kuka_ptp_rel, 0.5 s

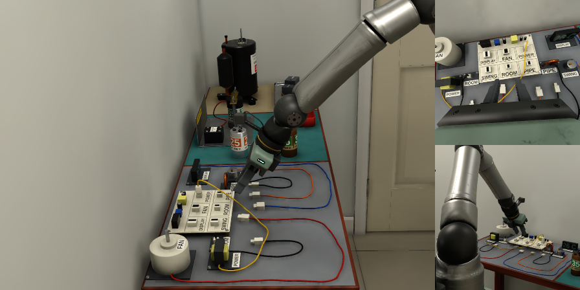R joints -36 44 -25 95 10 13 17, 691 170 90, 56 -4 -83, -7 -100 0, 34. Torso joints 476. Camera 590 1291 700, 12 -91 -41, -99 -9 -8

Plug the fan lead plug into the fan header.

PTP_REL {A1 -7.92, A2 2.66, A3 -5.20, A4 4.96, A5 1.72, A6 -6.50, A7 5.77}
GRIP(35.2)
